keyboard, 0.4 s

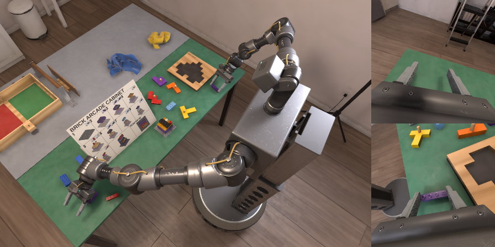R 233 1271 996, -54 71 -46, -64 0 77, 63. L -497 1217 222, -46 54 -70, -83 0 56, 73. Base. Camera 1297, 2 87 49, 100 -3 0

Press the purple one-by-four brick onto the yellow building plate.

R> a24 r18 s25 x10
